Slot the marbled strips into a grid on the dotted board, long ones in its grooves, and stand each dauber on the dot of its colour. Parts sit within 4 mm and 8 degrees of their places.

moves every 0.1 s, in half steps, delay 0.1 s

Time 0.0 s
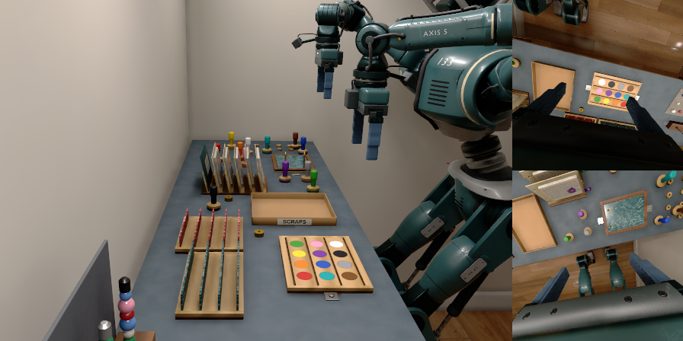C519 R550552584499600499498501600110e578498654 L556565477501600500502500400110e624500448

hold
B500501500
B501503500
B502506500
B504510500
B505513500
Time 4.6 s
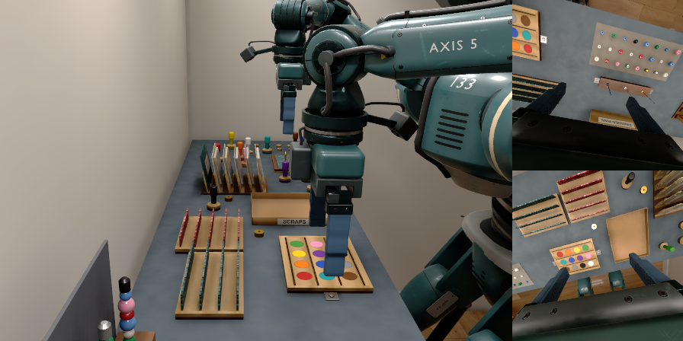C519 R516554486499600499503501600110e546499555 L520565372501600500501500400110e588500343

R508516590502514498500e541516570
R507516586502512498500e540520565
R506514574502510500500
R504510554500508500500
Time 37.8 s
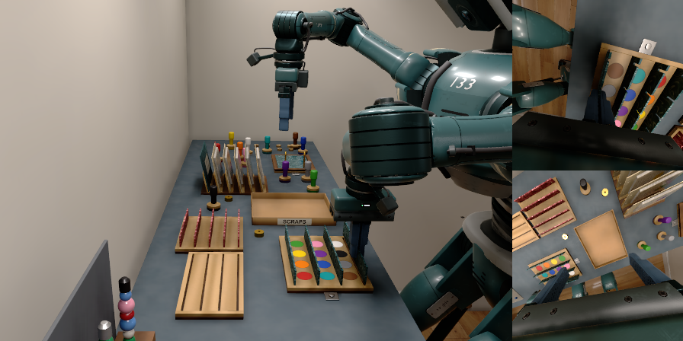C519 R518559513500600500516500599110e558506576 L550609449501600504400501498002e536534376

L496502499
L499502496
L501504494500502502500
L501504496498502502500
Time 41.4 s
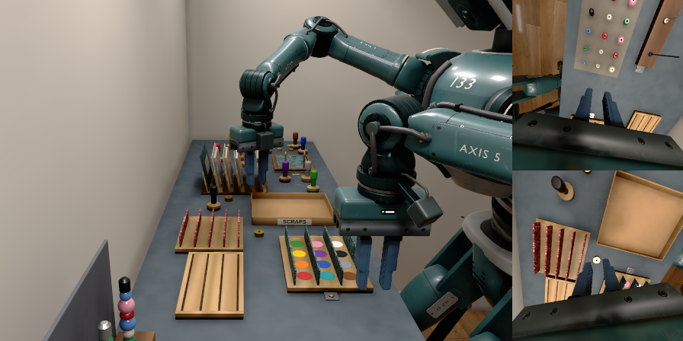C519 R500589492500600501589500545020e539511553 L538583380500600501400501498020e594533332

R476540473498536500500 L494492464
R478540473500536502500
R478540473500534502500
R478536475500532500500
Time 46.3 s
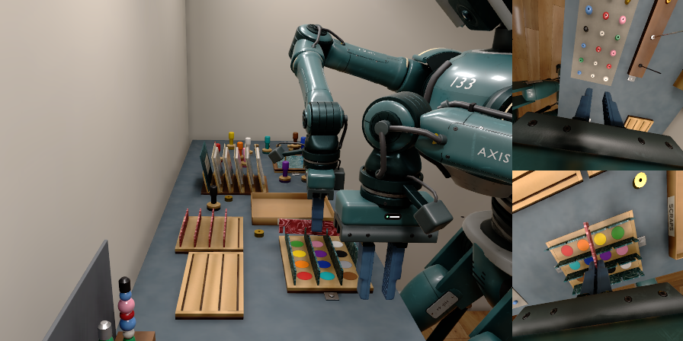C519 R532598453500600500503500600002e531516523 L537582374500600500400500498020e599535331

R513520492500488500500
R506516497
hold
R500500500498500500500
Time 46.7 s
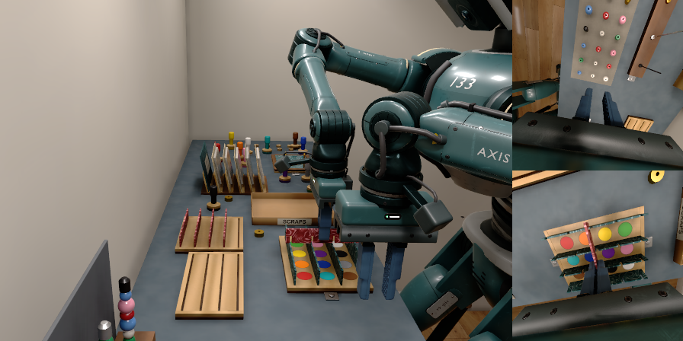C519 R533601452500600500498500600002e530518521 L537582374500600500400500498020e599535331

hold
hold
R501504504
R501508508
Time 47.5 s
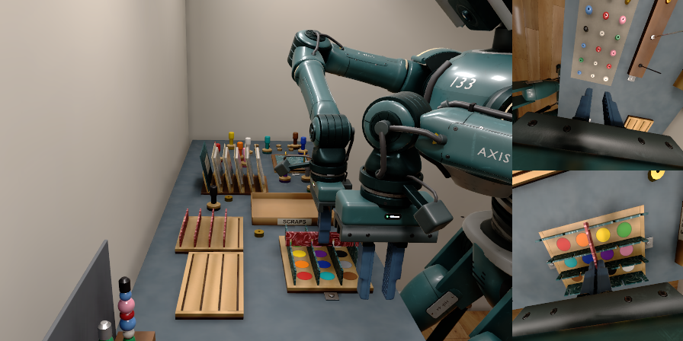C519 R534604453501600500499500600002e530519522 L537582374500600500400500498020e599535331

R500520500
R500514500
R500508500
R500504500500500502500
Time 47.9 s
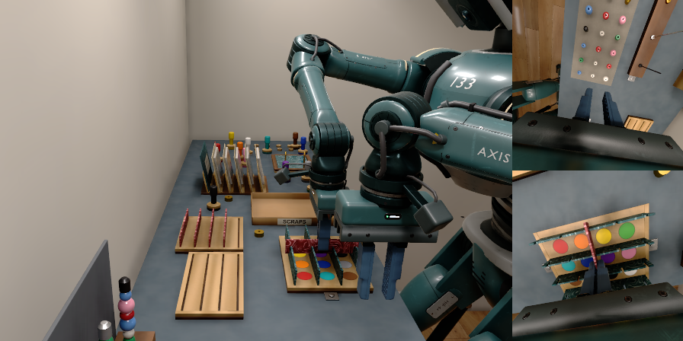C519 R534607453501600500499500600002e529521521 L537582374500600500400500498020e599535331

hold
hold
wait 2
R502502502
R504502501
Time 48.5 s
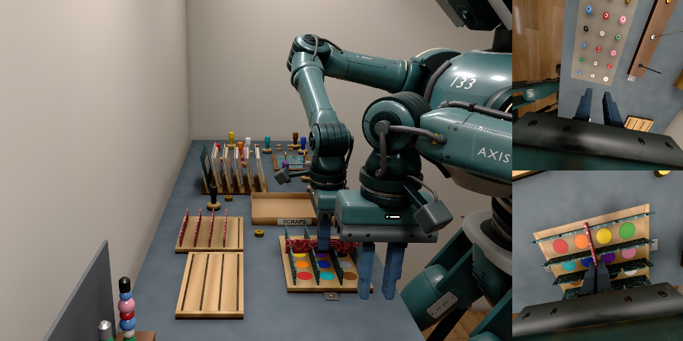C519 R534607453501600500498500600002e529521521 L537582374500600500400500498020e599535331

R504502501
R500500500
R494500499
R492500499
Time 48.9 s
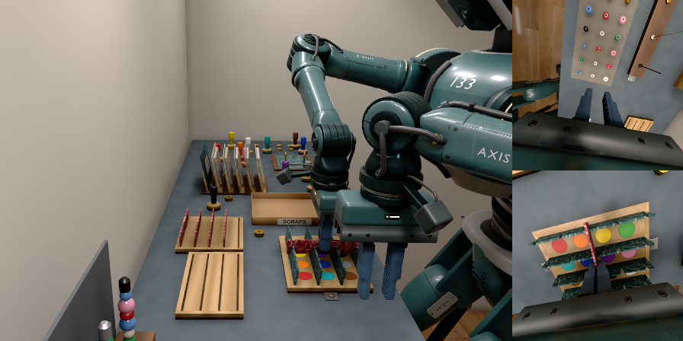C519 R534607453500600500499500600002e529521521 L537582374500600500400500498020e599535331

R492500499
R498500500
R504502501
hold
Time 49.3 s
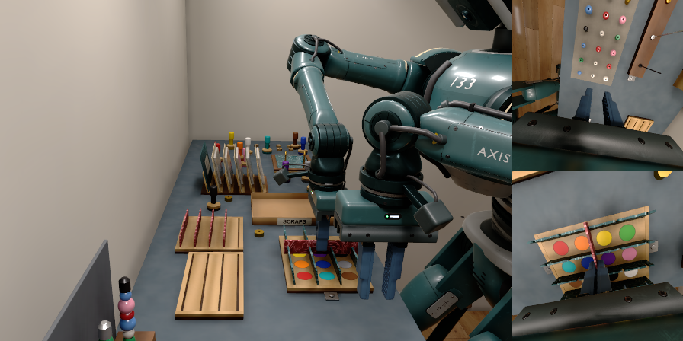C519 R533607453500600500499500600002e529521521 L537582374500600500400500498020e599535331

R502500500
hold
hold
hold
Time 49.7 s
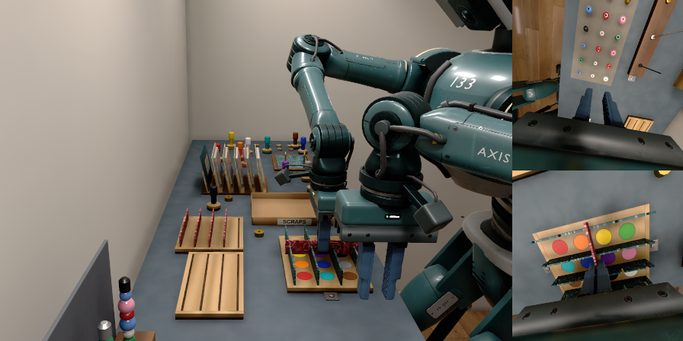C519 R534607453500600500499500600002e529521521 L537582374500600500400500498020e599535331

hold
hold
R500508500
R500516500
R500516500
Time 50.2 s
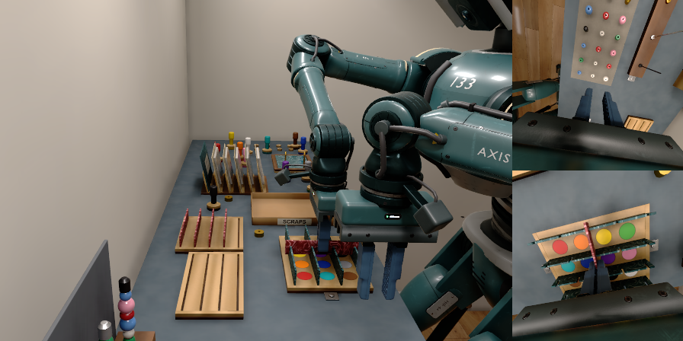C519 R534609453500600500499500600002e529522520 L537582374500600500400500498020e599535331

R500510500500500500518
hold
R500502500
hold
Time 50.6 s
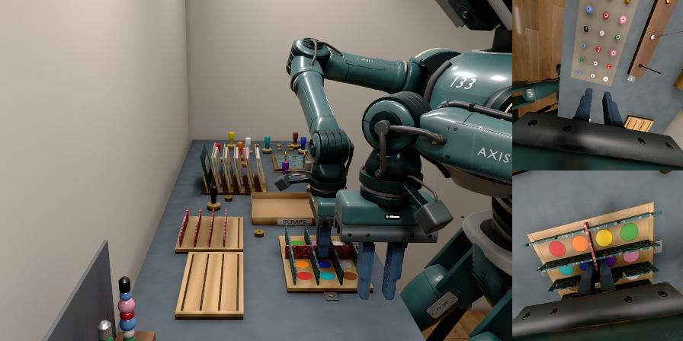C519 R534610453500600500499500600015e529523520 L537582374500600500400500498020e599535331

hold
hold
R498466500
R494438503500504500500
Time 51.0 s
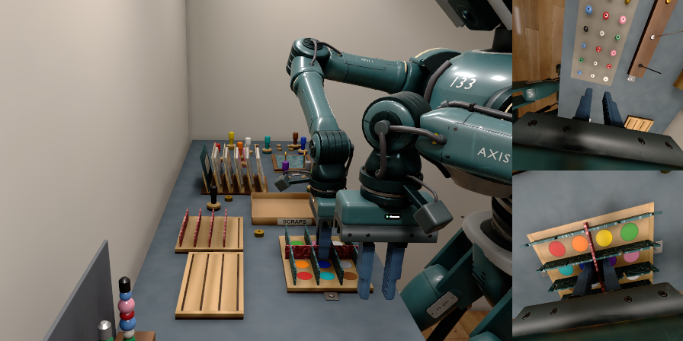C519 R534610453500600500498500600020e529523520 L537582374500600500400500498020e599535331

R481448511500518500500
R469476519500530498500e505480521
R461494522500534500500e503490522
R459500523500536500500e501498522
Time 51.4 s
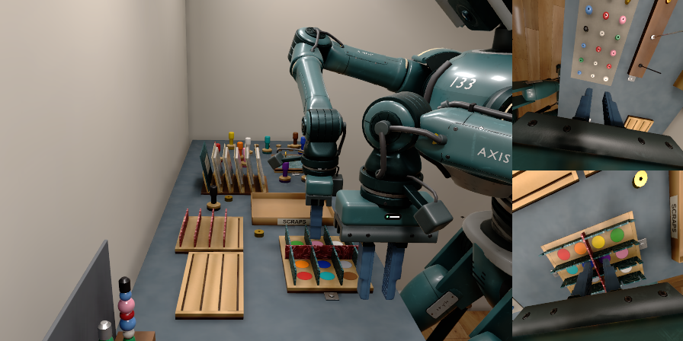C519 R528601456500600500517500599020e530517526 L537582374500600500400500498020e599535331

R461502524500536500500
R461504524500536500500
R461504522500536500500
R459504523500536500500
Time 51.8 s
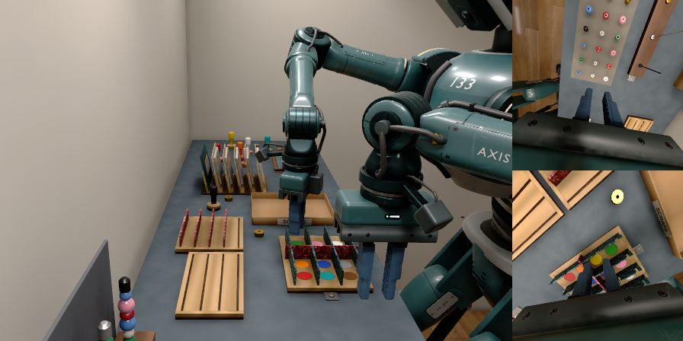C519 R519601461500600499543500590020e530518530 L537582374500600500400500498020e599535331

R459504525500536500500
R461504524500536500500
R461502522500536500500
R461502522500536502500
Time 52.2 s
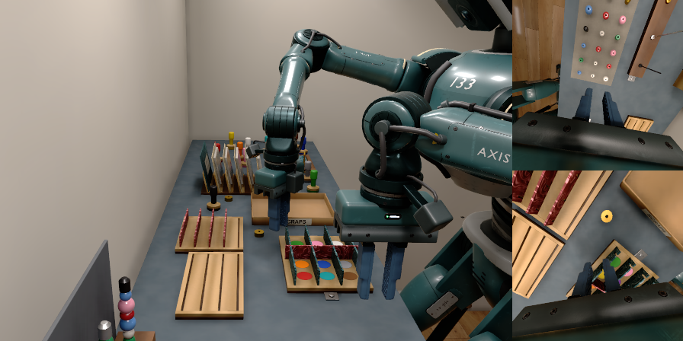C519 R511602466500600499563500577020e531519532 L537582374500600500400500498020e599535331

R459502523500536502500
R461502522500536500500
R461504522500536500500
R461504524500536500500
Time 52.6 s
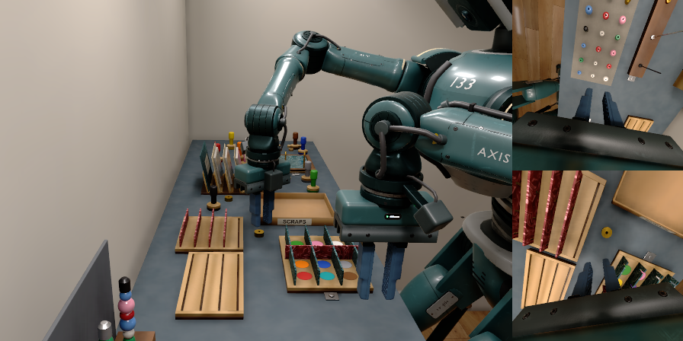C519 R503602471500600499582501557020e531520535 L537582374500600500400500498020e599535331

R461504524500536500500e500500502
R461502522500536500500
R461502520500534500500
R461504522500534500500
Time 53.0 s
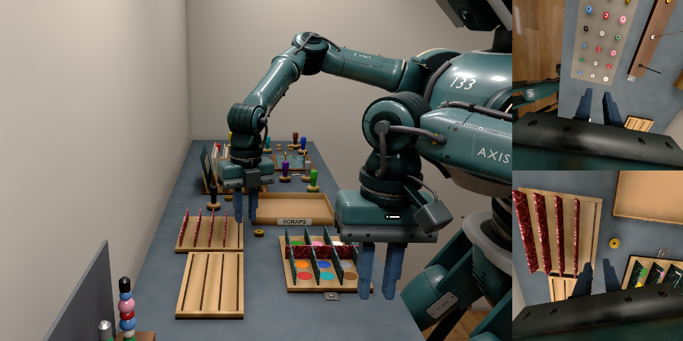C519 R494603476500600499595500533020e531520535 L537582374500600500400500498020e599535331

R461504522500536502500
R463502522500534502500
R472500517500526500500
R480502511500518500500
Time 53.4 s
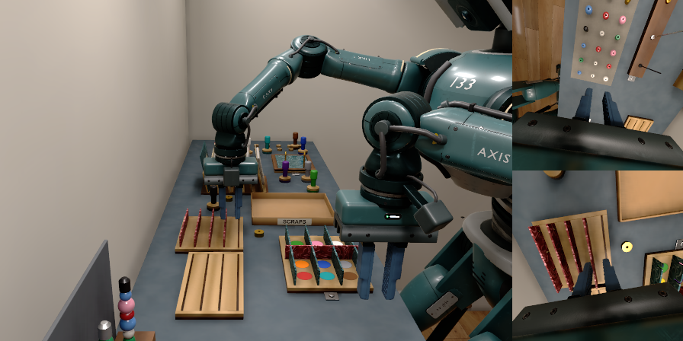C519 R486603480500600499600501508020e530522536 L537582374500600500400500498020e599535331

R489502506
hold
hold
R500516500
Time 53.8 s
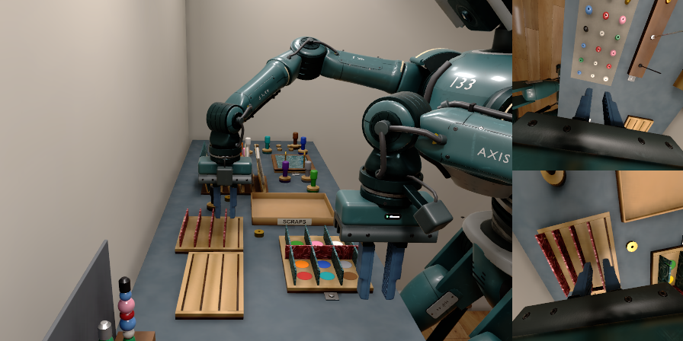C519 R484604481500600499600500502020e530523535 L537582374500600500400500498020e599535331

R500532500502502500500
R500536500
R500530500
R500518500
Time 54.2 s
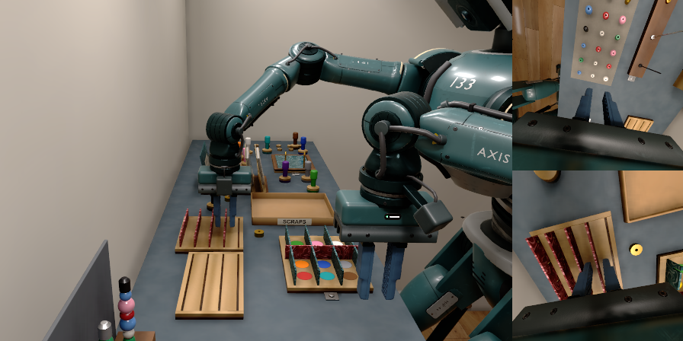C519 R484610482500600500600500501020e529527534 L537582374500600500400500498020e599535331

hold
hold
R502500500500500500480
hold
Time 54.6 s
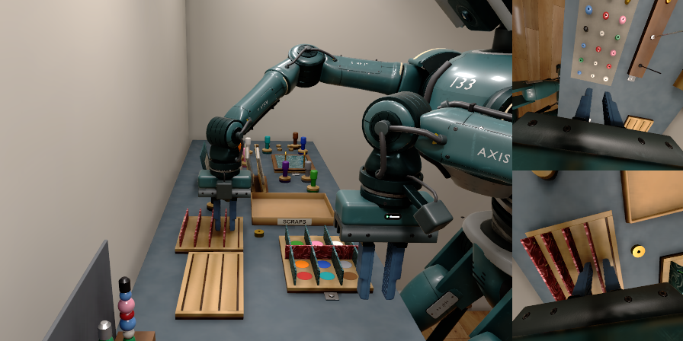C519 R484611482500600500600500501015e529528534 L537582374500600500400500498020e599535331

hold
hold
R500500500
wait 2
R500464498
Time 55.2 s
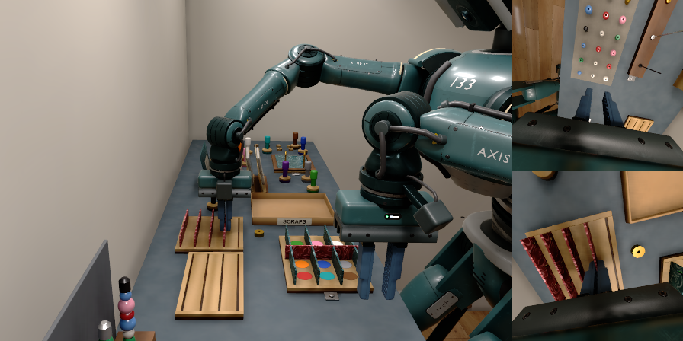C519 R484611482500600500600500501002e529528534 L537582374500600500400500498020e599535331

R504434497500496500500
R519440493500482500500
R533468489500470500500e508470511
R538486486500464500500
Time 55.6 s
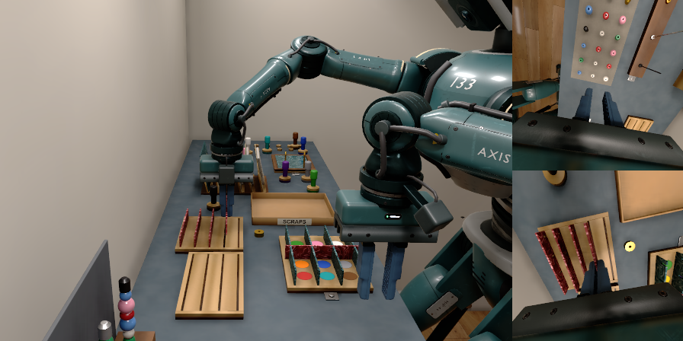C519 R487601480500600500599500510002e531521536 L537582374500600500400500498020e599535331

R540494486500462500500
R540498486500462500500
R540498486500464498500
R540498486500464498500
